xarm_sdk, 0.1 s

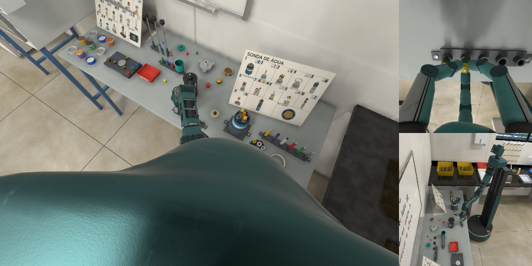R 539 225 878, 0 0 -100, -72 -69 0, 12, tips 0 -14 153, 12 7 153, -13 7 153. Base. Head 15 67. Camera 87 15 1688, 38 10 -92, 25 -97 0
arm.set_servo_cartesian([539.1, 225.5, 877.7, -179.9, -0.2, -46.2])
arm.set_gripper_position(68)
arm.move_thumb(0.0, -14.0, 152.8)
arm.move_index(11.8, 6.8, 153.4)
arm.move_middle(-13.0, 7.5, 153.3)
base.move(0.0, 0.0, 0.0)
head.move(14.5, 66.6)

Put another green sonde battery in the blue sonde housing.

arm.set_servo_cartesian([538.5, 225.4, 882.6, -180.0, -0.1, -45.5])
arm.set_gripper_position(0)
arm.move_thumb(0.0, -9.6, 149.8)
arm.move_index(3.9, 2.3, 148.4)
arm.move_middle(-5.5, 3.0, 148.3)
